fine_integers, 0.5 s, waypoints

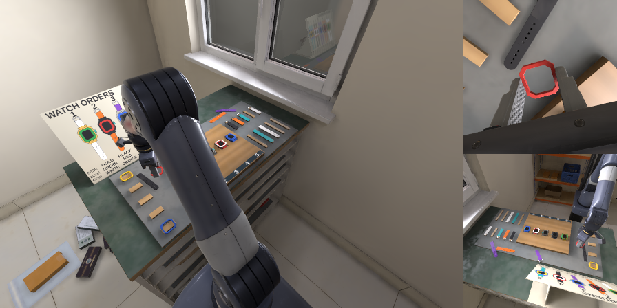R 553 -32 928, 0 0 -100, 87 -50 0, 39. Base. Head -43 46. Camera 0 98 1530, 50 -48 -72, -69 -73 0
55294,-3201,92836,-27148,-15773,24,3921,0,0,0,-7590,8084

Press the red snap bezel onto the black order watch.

52282,-15437,92798,-31051,-4239,70,2931,0,3,0,-7590,8084
